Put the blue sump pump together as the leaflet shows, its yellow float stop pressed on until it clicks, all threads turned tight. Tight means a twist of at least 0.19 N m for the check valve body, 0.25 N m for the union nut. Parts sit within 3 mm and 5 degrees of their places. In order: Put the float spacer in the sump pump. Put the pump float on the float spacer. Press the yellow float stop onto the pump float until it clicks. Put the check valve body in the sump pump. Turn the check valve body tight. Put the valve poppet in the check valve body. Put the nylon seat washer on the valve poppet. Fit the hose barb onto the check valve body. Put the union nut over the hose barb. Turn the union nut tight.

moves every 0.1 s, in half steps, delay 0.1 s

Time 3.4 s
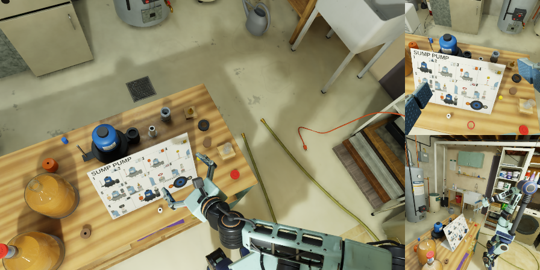C566 R505724318456560567568473568138e616656248

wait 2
R496500503498502502500
R491502505493506507500
R485504508490508512500
R481506511486512516500
R476506516483516521500
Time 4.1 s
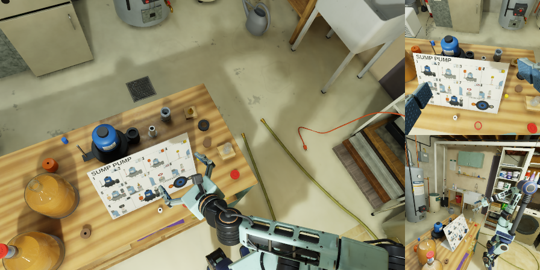C566 R502725319456561566573481566138e614656248

R469508521479520525500
R463510525474522530500
R460510532471526535500
R457510540467532539500
R454510547466536543500
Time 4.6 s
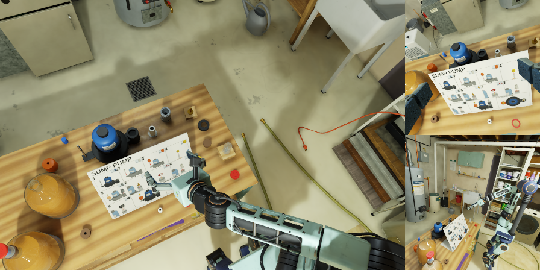C566 R493727326453563561586518548138e604654251

R452516549462536546500
R448542518452536547500
R444574474444534544500
R443592441437536541500
R446596433429540540500e450508533
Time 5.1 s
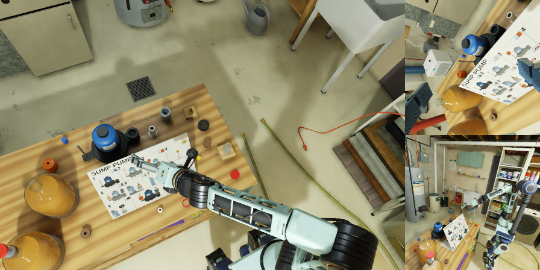C566 R478739329445567549577564498138e589654257

R450592432425544539500e454510543
R450594430413554543500e451514551
R452588430413558541500e453516553
R456578434412560537500
R461566441410564535500
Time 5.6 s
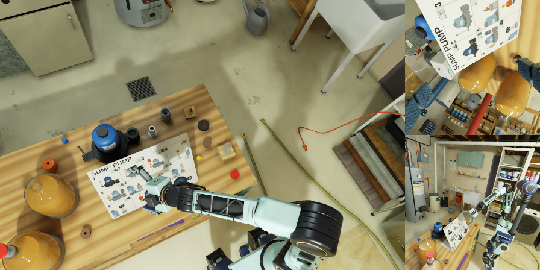C566 R465763312436573525531555422138e575657268

R464558447408570533500
R469550454408572531500
R475542463405572530500e480532574
R478532475405574528500e488534574
R481524482407576525500
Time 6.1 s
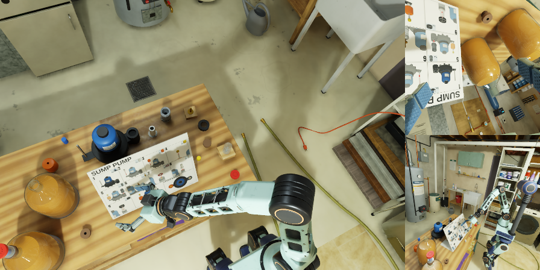C566 R456777300426566511462472412138e567664285

R487518492408576523500
R490514499410574523500
R495510509414574522500
R502510512416572520500
R508508515418570520500e514538557
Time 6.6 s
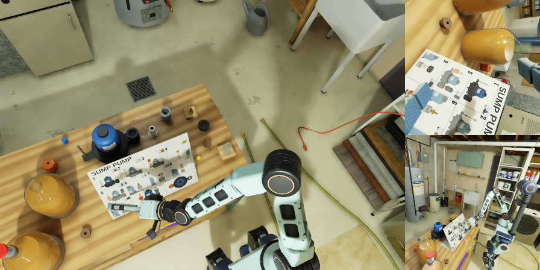C566 R454781300420559514441419504138e566674304

R511506521424568519500e517536550
R513504520430564516500e519538550
R517504522434562516500e521538546
R519504521439558515500
R521504519445552514500
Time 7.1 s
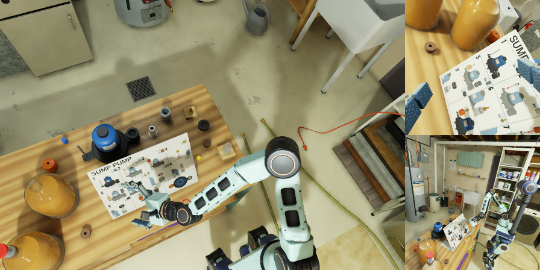C566 R457783305423559524483445581138e571684318

R521504517451548511500
R520504515457544510500
R518502514463538509500
R518502512467534509500
R516502510473528506500e515522518
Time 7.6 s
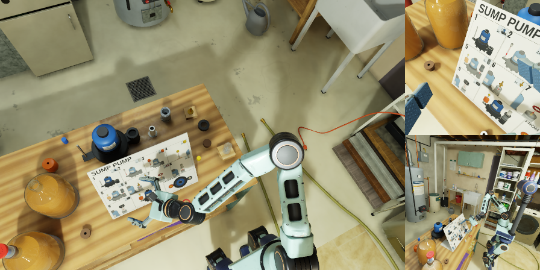C566 R463783310427562529525484595138e577692325

R513502506480520505500
R509500505486514504500
R505500503492508501500
R500500500496504501500
R500500500
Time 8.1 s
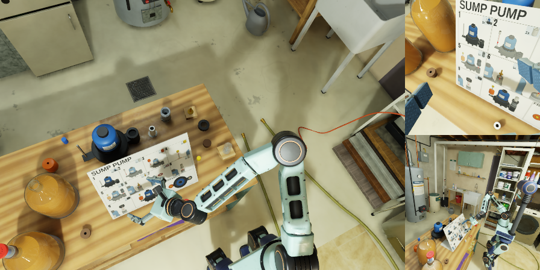C566 R466784311430564531540500592138e580695329

hold
hold
R521542491500512500460
R544582482500524500460
R553598476502530500460
R555598478502530500460
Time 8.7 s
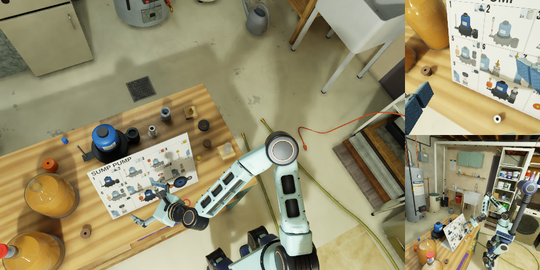C566 R470792309433564537548500588131e575702331

R553598476500530500460
R553598478500530498460
R549590479500528498465e428598494
R540574482502524498500e442586492
R531554488500516498500
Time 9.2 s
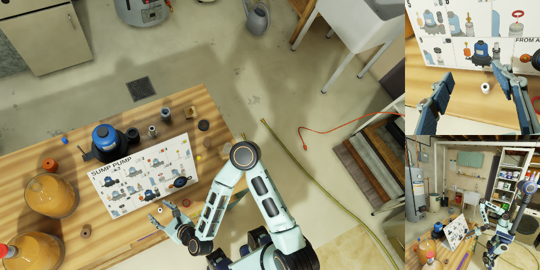C566 R484818303445564554570500571061e554726333

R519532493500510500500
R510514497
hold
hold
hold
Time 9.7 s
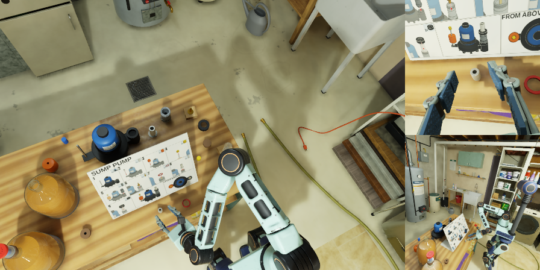C566 R489826301450564558576500565055e549736331

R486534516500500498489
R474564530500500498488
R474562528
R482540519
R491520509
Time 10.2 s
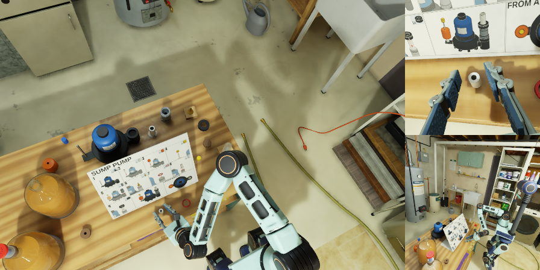C566 R484837306451564559576499565043e548741331

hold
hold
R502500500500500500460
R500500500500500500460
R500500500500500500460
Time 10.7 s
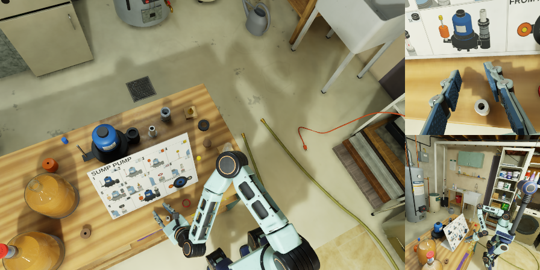C566 R484839307451564558576499565039e548743331

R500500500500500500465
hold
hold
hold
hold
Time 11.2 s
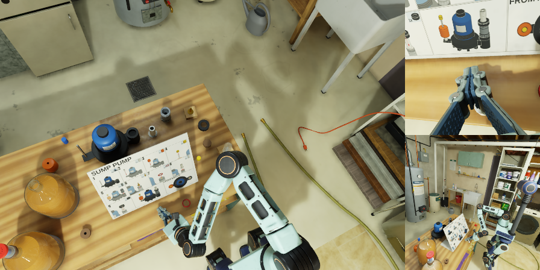C566 R484839307450564558576499565000e548743331

R500500500500500500540
R502496498500500500540
R508476489500500500540
R519454479500500500540
R525442474500500500536
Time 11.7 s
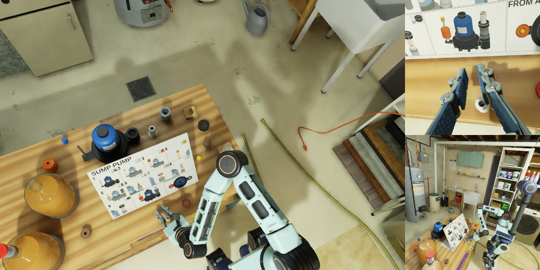C566 R485835306450564558576499565026e548741331

R523446475
R512468484
hold
hold
hold
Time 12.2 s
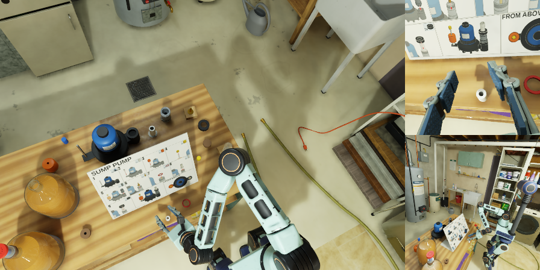C566 R489826301450564558576500565055e549736331

R516530486500502500490
R531558473500500500488
R520560481500500502500
R504544499
R499526504
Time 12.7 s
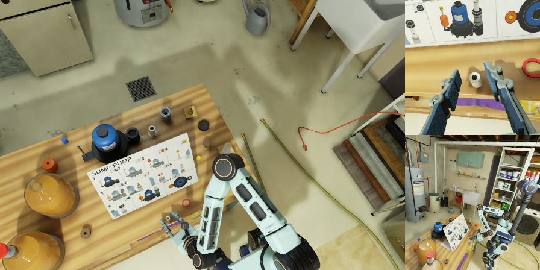C566 R493836298450564559576500565043e545744330

hold
R500500500
R500500500500500498460
R500500500500500500460
R500500500500500500460
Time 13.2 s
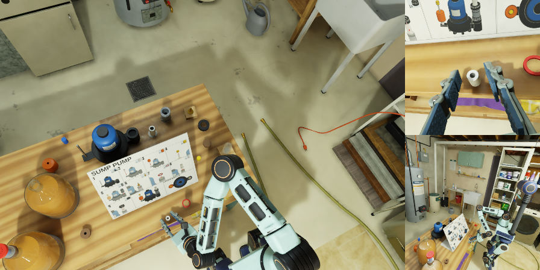C566 R493839298451564559576500565041e545747329

R500500500500500500463
hold
hold
hold
hold
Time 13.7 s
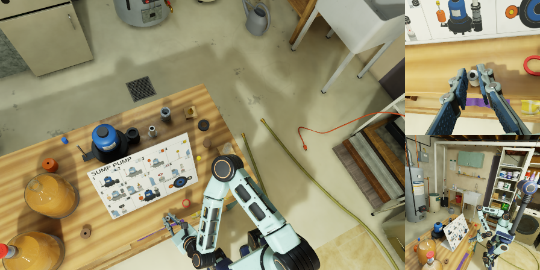C566 R492839298450564559576500565019e545747329

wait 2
R498470502
R495440505
R489416510
R482402515500504500500
R479396519500506500500
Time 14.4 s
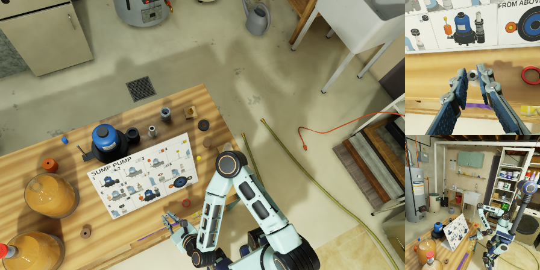C566 R491827299450564558576500565019e548738331

R475396522500506500500
R475394524502506500500
R477394525502506502500
R482396533500506502500
R492400544500506500500e563442503
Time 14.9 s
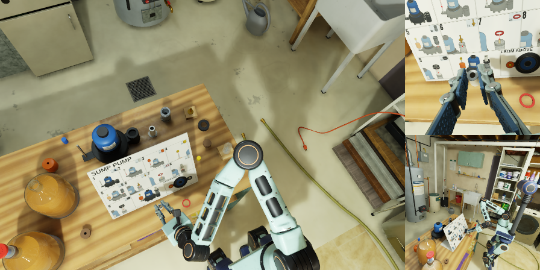C566 R485798305454564561580500560019e558717332

R508410559502506500500e580452509
R523424574502506502500
R540450583500506502500
R557476589500506500500
R565498588502506502500e611504512
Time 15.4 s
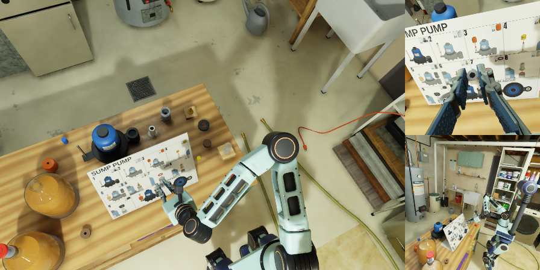C566 R489777322458565563583500556019e581704334

R569512585502506502500e608516509
R574526578500506500500e606520503
R577536574500506500500e601524498
R578546564502506500500e594528497
R577554558500506500500
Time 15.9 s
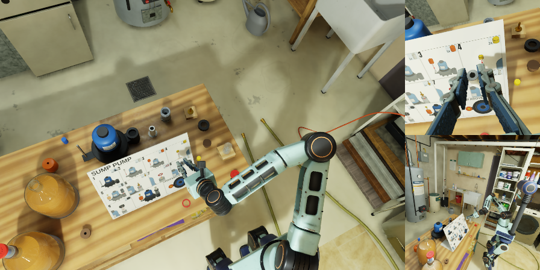C566 R509781345460564566586500551019e611708335

R576560554500506500500
R578566549500506500500
R577568546500506500500
R575568542500506500500e570546482
R568562539500506498500e560544481
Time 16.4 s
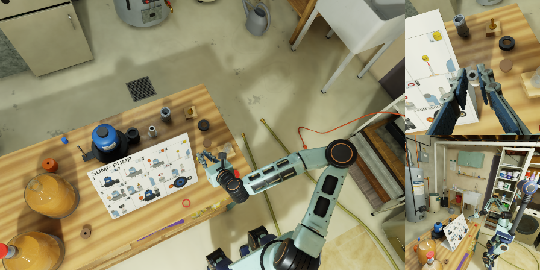C566 R530798359464564568588500547019e633717331

R557554532
R540538523500502500500
R524522513500502500500
R511510507
hold
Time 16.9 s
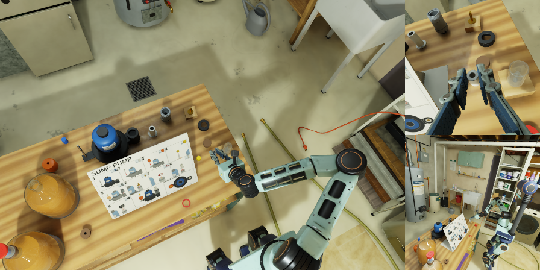C566 R543810366466564569590500544019e645726327

hold
hold
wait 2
B500499501
B499497504
B499495507
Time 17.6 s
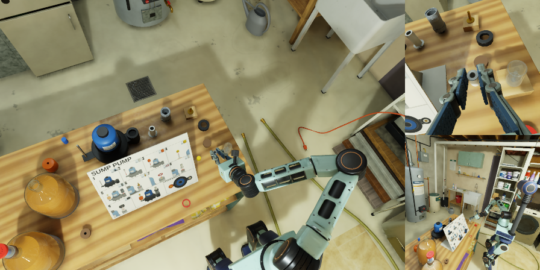C566 R543810367466564569590500544019e645726327

B498493510
B498490513
B498488515
R502500500 B497486518
B497485521
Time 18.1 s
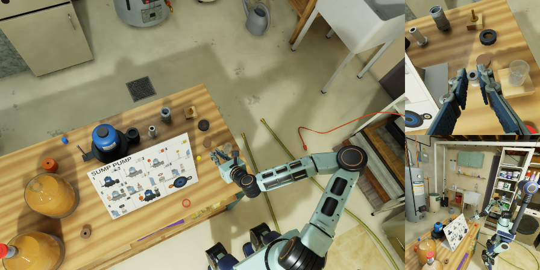C566 R543810365463564567588500548019e646726330

B497482523
B496480526
B495478528
B495477530
B496475533
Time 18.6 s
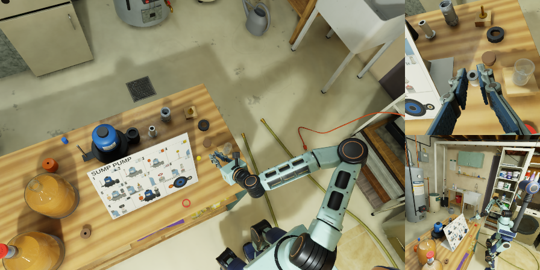C566 R542810362457564563583500556019e648726337

B496474535
B495472537
B494470539
B494469541
B494467544
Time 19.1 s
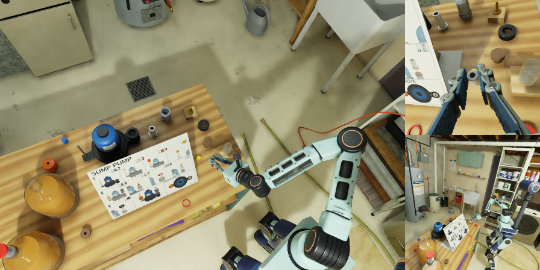C566 R541810358448564557574500567019e650726348

B494466545
B494465546
B494464547
B493463548
B493462550
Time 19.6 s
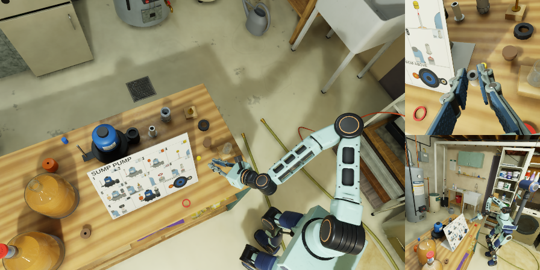C566 R541810353439564547561500579019e650726361

B493462551
B494461552
B493460552
B493459553
B493459553
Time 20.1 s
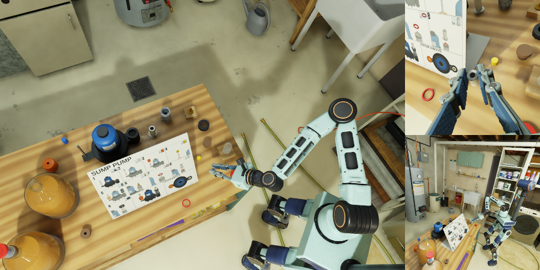C566 R542810347431564534544500590019e647726376

B493459554
B493459554
B493459554
B493459554
B493460553
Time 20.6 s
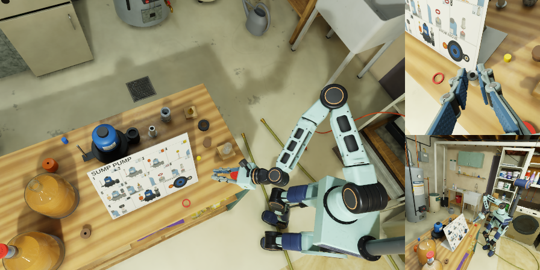C566 R544810341426564519525500597019e641726391

B493460553
B493460552
B494461551
B494462550
B493463549
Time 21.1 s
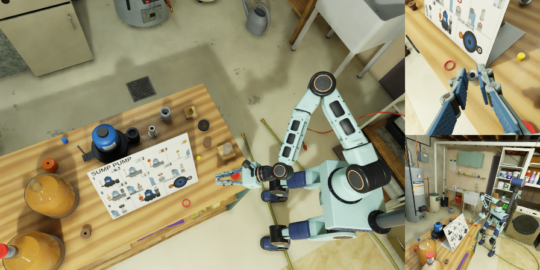C566 R547810337423564504506500600019e632726405

B493464548
B494465546
B494466545
B494467543
B494468541
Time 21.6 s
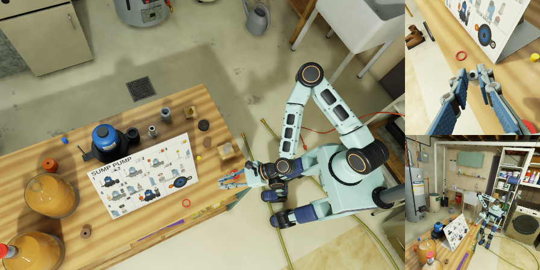C566 R551810332424564491488500599019e622726415

B495470540
B495472538
B495474535
B495475533
B495476531
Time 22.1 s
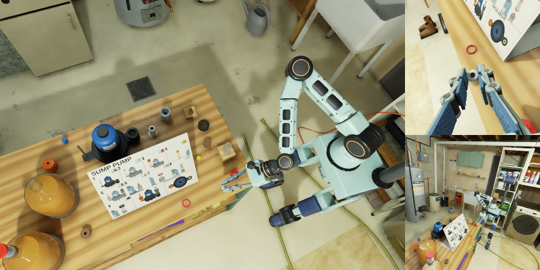C566 R554810330426564480473500596019e613726422

B496478529
B496480526
B496482523
B497484521
B497486519
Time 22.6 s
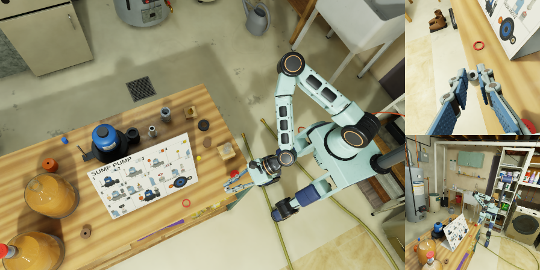C566 R557810328429564472464500593019e606726426

B498488516
B498490513
B498493510
B499495507
B499497505
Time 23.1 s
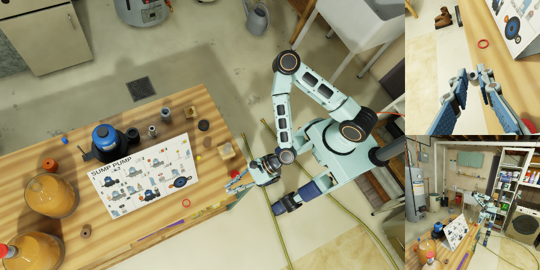C566 R558810327430564469459500591019e601726428

hold
B500498500
B500496499
B500494500
B500492500
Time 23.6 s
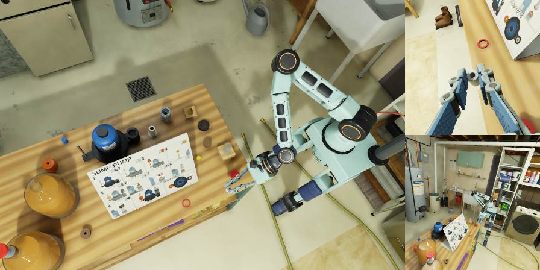C566 R558810328430564468459500591019e601726429

B500490500
B500488500
B500486500
B500483500
B500481500
